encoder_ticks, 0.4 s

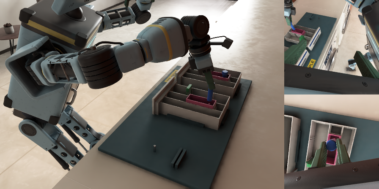R joints 139 40 -100 80 -87 82 42, 642 -266 149, 35 0 -94, -2 -100 -1, 22. L joints 112 36 -31 110 -58 87 -21, 374 91 341, -7 -84 -54, -95 21 -21, 110. Torso joints 408. Base. Camera 487 -1032 593, -9 84 -54, 100 8 -3
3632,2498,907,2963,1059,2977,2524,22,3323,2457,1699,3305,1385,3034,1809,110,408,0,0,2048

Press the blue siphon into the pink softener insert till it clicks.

3618,2499,902,2969,1051,2967,2529,13,3323,2457,1699,3305,1385,3034,1809,110,407,0,0,2048
